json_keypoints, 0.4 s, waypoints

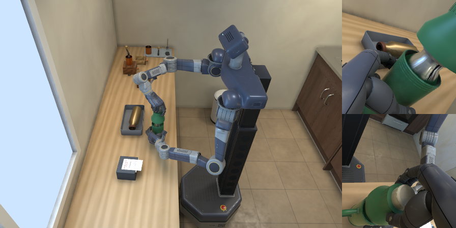R 448 6 270, -1 1 -100, -82 58 1, 50, tips 15 15 124, 24 80 126, 6 80 126, -10 43 56, -22 42 51. L 448 14 108, -29 -90 -34, -95 30 0, 82, tips 15 0 124, 24 -95 125, 6 -98 125, -10 -41 66, -21 -39 59. Base. Camera 416 1204 1346, -3 -74 -67, -100 1 3
{"right": {"points": [448.6, 5.2, 389.8, 476.2, -14.2, 269.4, 419.3, 26.2, 270.1], "thumb": [15.2, 15.5, 124.2], "index": [23.5, 80.1, 125.6], "middle": [5.8, 80.4, 125.6], "ring": [-9.9, 43.1, 56.2], "little": [-21.9, 41.8, 50.9]}, "left": {"points": [482.8, 121.1, 148.8, 399.9, 29.1, 108.1, 496.8, -1.9, 107.8], "thumb": [14.9, 0.1, 124.3], "index": [23.8, -95.3, 125.4], "middle": [6.1, -98.1, 125.3], "ring": [-9.8, -40.7, 65.6], "little": [-21.4, -39.0, 59.4]}, "base": [0.0, 0.0, 0.000]}

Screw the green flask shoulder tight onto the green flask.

{"right": {"points": [449.0, 5.9, 356.4, 474.7, -0.2, 236.1, 421.1, 13.3, 236.7], "thumb": [18.1, 56.4, 110.2], "index": [21.8, 57.5, 121.2], "middle": [6.4, 59.8, 120.3], "ring": [-10.0, 43.3, 56.1], "little": [-21.5, 41.8, 50.8]}, "left": {"points": [482.7, 121.4, 148.8, 410.2, 26.1, 108.1, 486.3, 1.8, 107.9], "thumb": [14.9, -6.2, 124.2], "index": [23.3, -94.5, 125.4], "middle": [6.1, -90.0, 125.3], "ring": [-9.9, -40.8, 65.7], "little": [-21.2, -39.0, 59.4]}, "base": [-0.1, 0.0, 0.000]}
